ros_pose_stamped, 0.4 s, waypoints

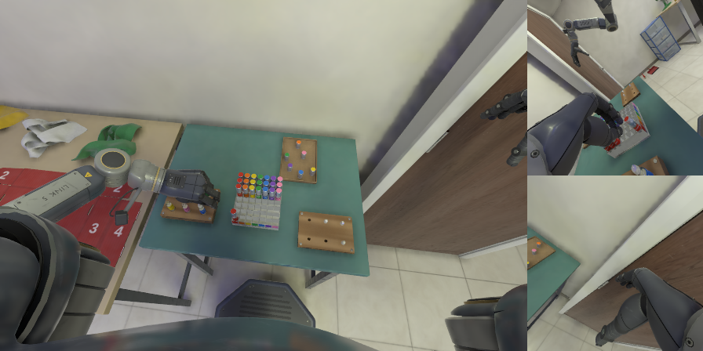R 451 -420 1211, 0 0 -100, 100 0 0, 96, tips 15 -12 123, 21 106 124, 4 106 125, -13 107 122, -28 104 102. L 333 177 993, 10 -40 -91, 2 92 -40, 0, tips 15 -40 124, 24 -57 126, 6 -53 125, -10 -42 56, -22 -42 50. Base. Head 7 59. Camera 99 8 1556, 51 6 -86, 12 -99 0
right_pose: {position: {x: 0.4513, y: -0.4197, z: 1.2109}, orientation: {x: -0.707, y: -0.707, z: 0.000, w: 0.001}}
right_gripper: {position: 0.0960}
right_thumb: {thumb_x: 0.0149, thumb_y: -0.0120, thumb_z: 0.1231}
right_index: {index_x: 0.0211, index_y: 0.1056, index_z: 0.1242}
right_middle: {middle_x: 0.0039, middle_y: 0.1063, middle_z: 0.1253}
right_ring: {ring_x: -0.0125, ring_y: 0.1067, ring_z: 0.1216}
right_little: {little_x: -0.0281, little_y: 0.1044, little_z: 0.1022}
left_pose: {position: {x: 0.3334, y: 0.1771, z: 0.9931}, orientation: {x: -0.002, y: 0.978, z: -0.204, w: 0.052}}
left_gripper: {position: 0.0000}
left_thumb: {thumb_x: 0.0146, thumb_y: -0.0403, thumb_z: 0.1244}
left_index: {index_x: 0.0237, index_y: -0.0565, index_z: 0.1257}
left_middle: {middle_x: 0.0055, middle_y: -0.0530, middle_z: 0.1245}
left_ring: {ring_x: -0.0100, ring_y: -0.0423, ring_z: 0.0560}
left_little: {little_x: -0.0218, little_y: -0.0418, little_z: 0.0505}
base: {forward: 0.0000, left: 0.0000, turn_left: 0.000}
head: {pan: 0.118, tilt: 1.028}

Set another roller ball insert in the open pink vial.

right_pose: {position: {x: 0.4516, y: -0.4197, z: 1.2108}, orientation: {x: -0.707, y: -0.707, z: 0.000, w: 0.001}}
left_pose: {position: {x: 0.3426, y: 0.2707, z: 0.9781}, orientation: {x: -0.105, y: 0.958, z: -0.263, w: 0.039}}
left_thumb: {thumb_x: 0.0164, thumb_y: -0.0513, thumb_z: 0.1210}
left_index: {index_x: 0.0218, index_y: -0.0482, index_z: 0.1225}
left_middle: {middle_x: 0.0055, middle_y: -0.0494, middle_z: 0.1225}
left_ring: {ring_x: -0.0104, ring_y: -0.0418, ring_z: 0.0565}
left_little: {little_x: -0.0210, little_y: -0.0410, little_z: 0.0511}
